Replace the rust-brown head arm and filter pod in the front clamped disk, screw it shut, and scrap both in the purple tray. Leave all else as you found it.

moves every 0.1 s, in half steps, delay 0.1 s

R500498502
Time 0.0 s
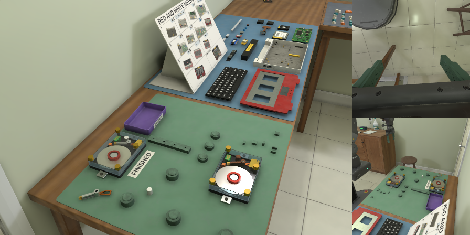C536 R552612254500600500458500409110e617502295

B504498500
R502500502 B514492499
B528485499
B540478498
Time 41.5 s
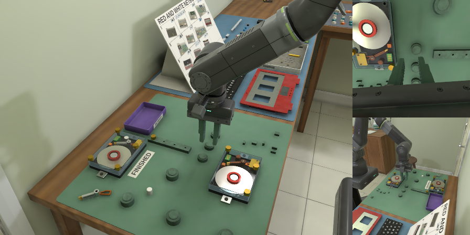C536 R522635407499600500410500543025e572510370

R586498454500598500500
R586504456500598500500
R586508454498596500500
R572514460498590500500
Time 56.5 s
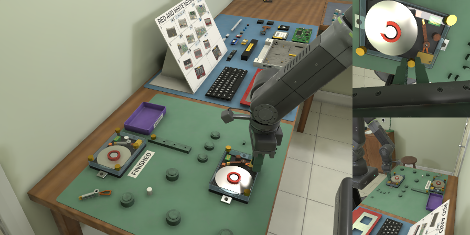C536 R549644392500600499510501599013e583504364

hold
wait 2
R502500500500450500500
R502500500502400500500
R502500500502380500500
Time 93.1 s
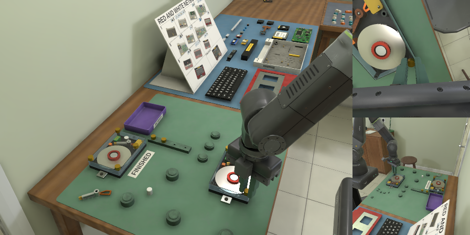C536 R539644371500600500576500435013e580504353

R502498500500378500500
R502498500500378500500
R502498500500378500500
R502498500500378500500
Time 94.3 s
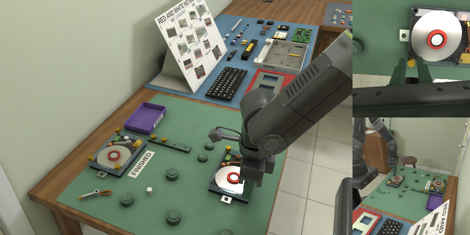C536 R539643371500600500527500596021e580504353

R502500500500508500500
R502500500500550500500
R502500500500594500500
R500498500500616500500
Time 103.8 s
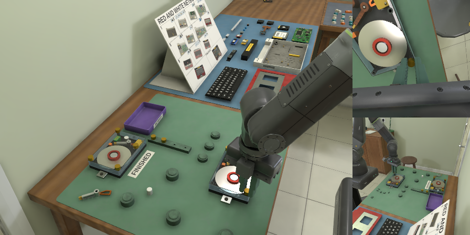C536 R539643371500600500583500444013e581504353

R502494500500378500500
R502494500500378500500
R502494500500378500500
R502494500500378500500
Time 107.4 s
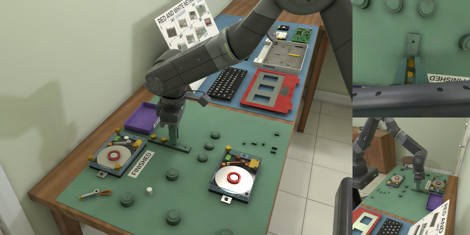C536 R496645422500600500477500403013e552525380

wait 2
R502502498
R502506498
R502512500500500502500
R502514500
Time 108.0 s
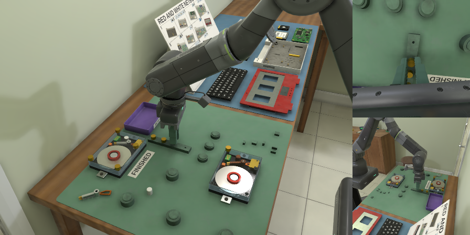C536 R496646422500600500477500403013e551526381

R502510500
R502506498
hold
hold
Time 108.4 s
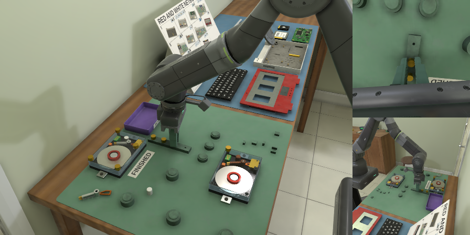C536 R496648422499600500477500403013e551527381

R502500498500500500510
R502500500500500500509
hold
hold
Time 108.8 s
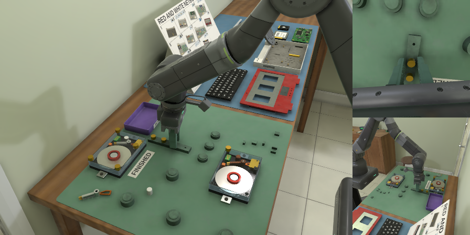C536 R496649422499600500477500403023e551527381

R502494498
R502488498
R500480498
R500474500
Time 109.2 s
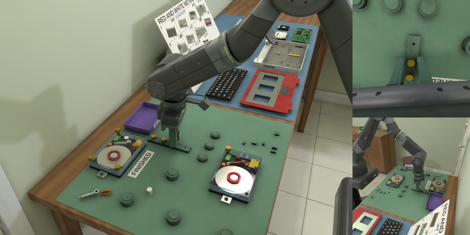C536 R496647422499600500477500403022e551526381

R506466498500518500503
R514458497500550500500
R526458493500580500500
R541468488500600500500
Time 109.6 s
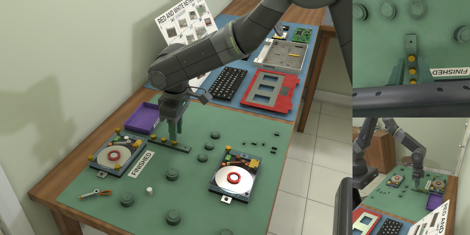C536 R498640422499600500454500411025e555523379

R551480484500610498500
R553490481500614500500
R553496481500616500500
R555498483498616500500
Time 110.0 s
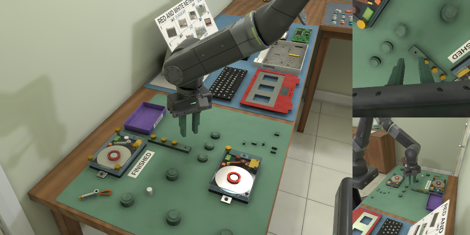C536 R509636418500600500402500482025e564515376

R555498483498614500500
R555498483500614500500
R553498483500614500500
R553500483500614500500
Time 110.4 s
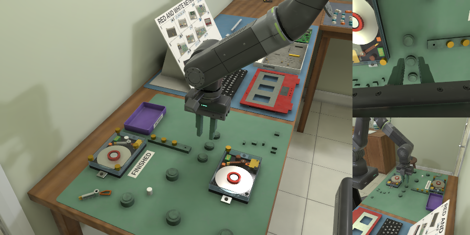C536 R519636415500600500415500553025e569512374

R553504483500614500500
R555506481500616500500
R547510484500608500500
R531514488500594500500
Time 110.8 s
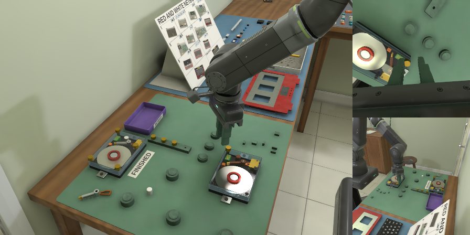C536 R531637411500600500482500598025e575508372

R518520495500566500500
R508526498500532500500
R502526498
R500518498
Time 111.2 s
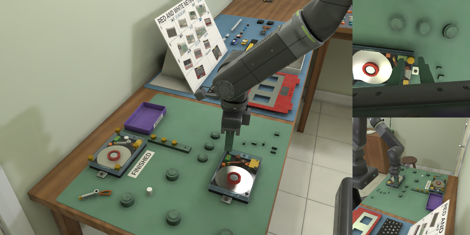C536 R534642410500600500522500598025e575508373

R502510500
R502504500500500500500
hold
hold
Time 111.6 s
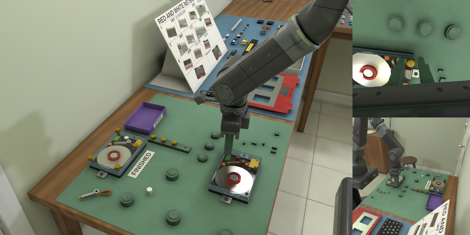C536 R534644410500600500522500598025e573510374

R502498498500500500475
hold
hold
hold
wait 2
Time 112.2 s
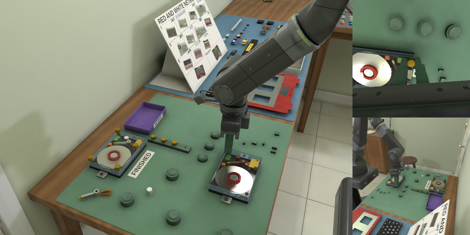C536 R534644410500600500522500598013e573510374

R500498500500472500500
R500498500500426500500
R502498500500392500500
R502498500500378500500
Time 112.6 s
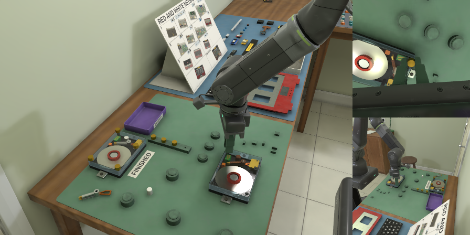C536 R534644410500600500487500599013e573510374

R502498500500378500500
R502498500500378500500
R502498500500378500500
R502498500500378500500
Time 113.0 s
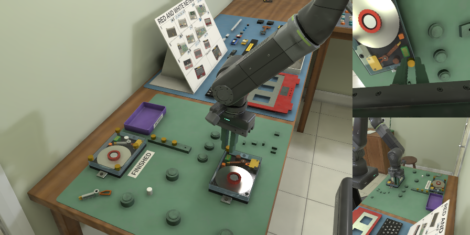C536 R534644410500600500414500552013e573510374

R502498500500378500500
R502498500500378500500
R502498500500378500500
R502498500500378500500
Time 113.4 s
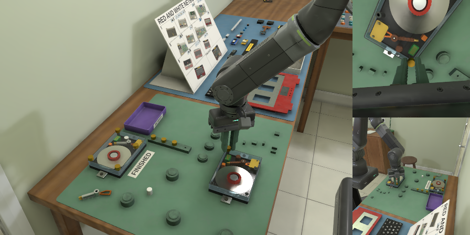C536 R534644410500600500406500466013e573510374

R502498500500378500500
R502498500500378500500
R502498500500378500500
R502498500500378500500
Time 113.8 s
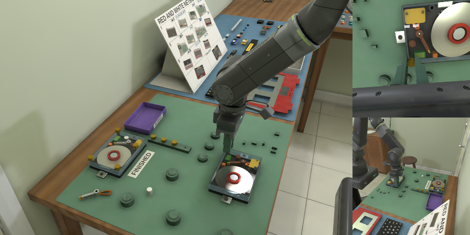C536 R534644410500600500479500402013e573510374

R502498500500378500500
R502498500500378500500
R502498500500378500500
R502498500500378500500
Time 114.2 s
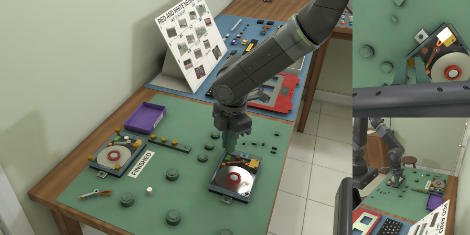C536 R534644410500600500563500423013e573510374

R502498500500378500500
R502498500500378500500
R502498500500378500500
R502498500500378500500
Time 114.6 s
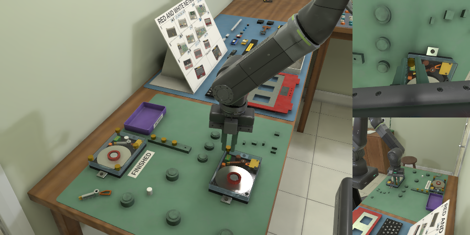C536 R534644410500600500599500490013e573510374

R502498500500378500500
R502498500500378500500
R502498500500404500510
R502498500500452500508
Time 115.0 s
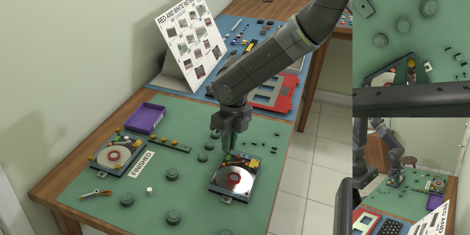C536 R534644410500600500571500570013e573510374

R502498500500486500500
hold
R502500500500528500500
R502500500500576500500
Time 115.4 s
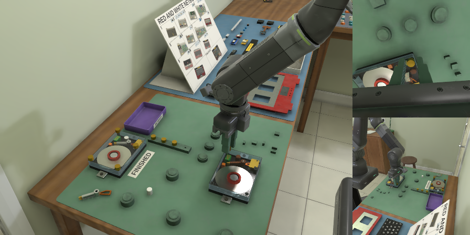C536 R534644410500600500564500577021e573510374

R502498500500608500500
R500498498500618500500
R500498498500622500500
R502500500500622500500
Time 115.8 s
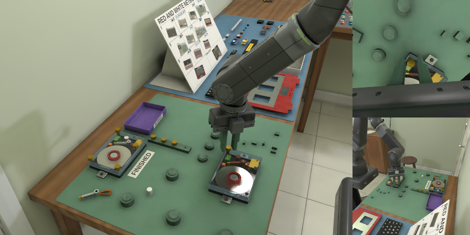C536 R534644410500600499599500511021e573510374

R502500500500622500500
R502500498500620500500
R502498498500620500500
R502498500500622500500
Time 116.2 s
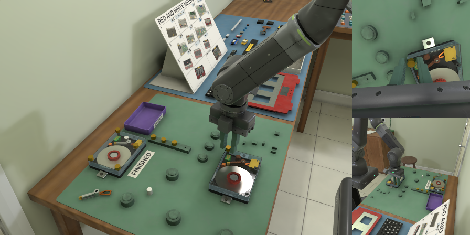C536 R534644410500600500571500429021e573510374

R502498500500622498500
R500500500500622498500
R500500498500622500500
R502498498500620500500
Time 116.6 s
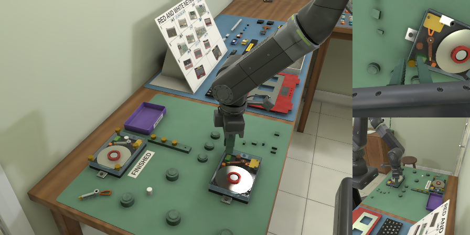C536 R534644410500600500478500402021e573510374

R502498498500620500500
R500498500500622500500
R502500500500622500500
R502500500500622500500
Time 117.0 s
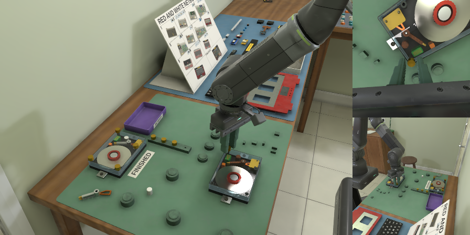C536 R534644410500600500416500446021e573510374

R502498498500620500500
R500498498500620500500
R502498500500622500500
R502500500500622500500
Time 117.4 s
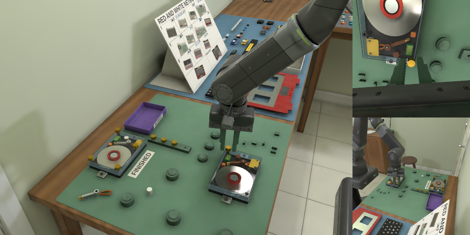C536 R534644410500600499409501542021e573510374

R502500500500622500500
R502498498502622500500
R502498498502620500500
R500498498500620500500
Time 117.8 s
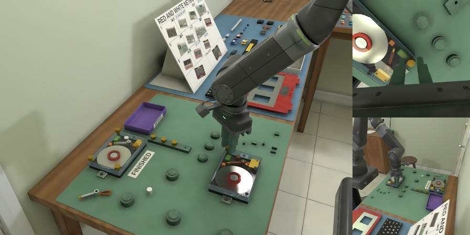C536 R534644410500600500465500594021e573510374

R500500500500596500479
R502500500500554500500
R502498500500520502500
R502498500
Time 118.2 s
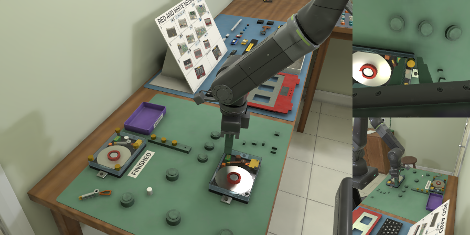C536 R534644410500600500522500598021e573510374

hold
hold
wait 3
R502500500500450500500
R502500500500400500500
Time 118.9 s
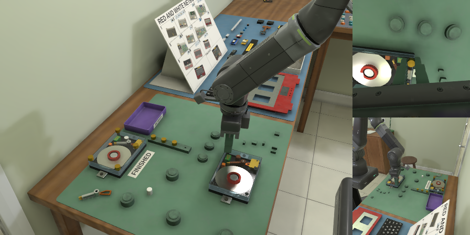C536 R534644410500600500518500598013e573510374

R502500500500380500500
R502500500502378500500
R502500500502378500500
R502500500500378500500
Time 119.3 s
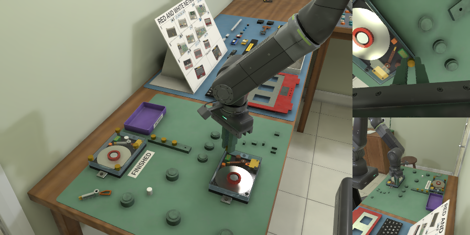C536 R534644410500600500436500577013e573510374

R502500500500378500500
R502500500500378500500
R502500500500378500500
R502500500502376500500
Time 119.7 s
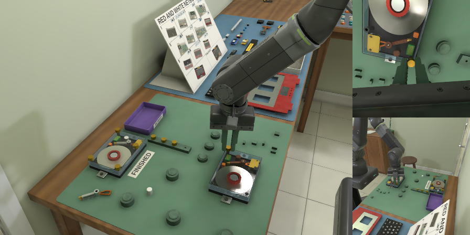C536 R534644410500600500400500499013e573510374

R502500500502376500500
R502500500500378500500
R502500500500378500500
R502500500500378500500
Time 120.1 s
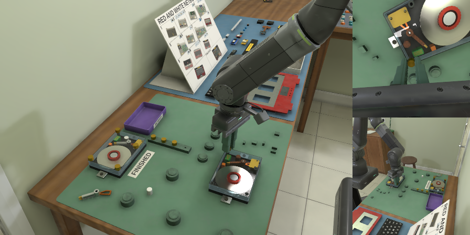C536 R534644410500600500439500421013e573510374

R502500500500378500500
R502500500500378500500
R502500500500378500500
R502500500500378500500
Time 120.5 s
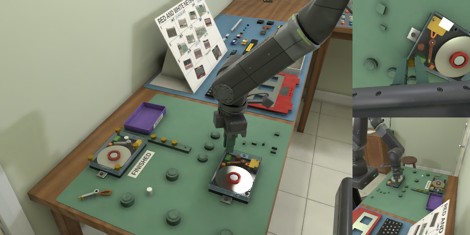C536 R534644410500600500524500403013e573510374

R502500500500378500500
R502500500500378500500
R502500500500378500500
R502500500500378500500
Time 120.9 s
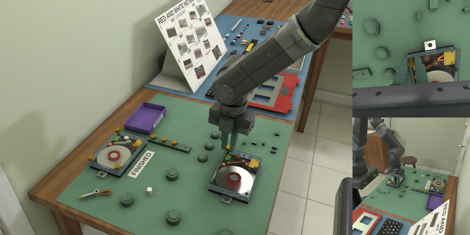C536 R534644410500600500591500458013e573510374

R502500500500378500500
R502500500500378500500
R502500500500378500500
R502500500500386500510
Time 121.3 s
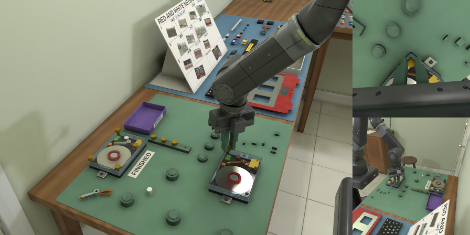C536 R534644410500600500589500545013e573510374

R502500500500428500508
R502500500500472500500
hold
hold
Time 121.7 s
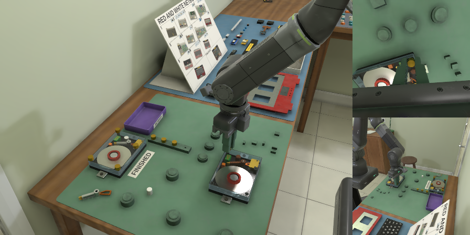C536 R534644410500600500562500579019e573510374

hold
R502498500500510500500
R502498500500550500500
R500498498500594500500
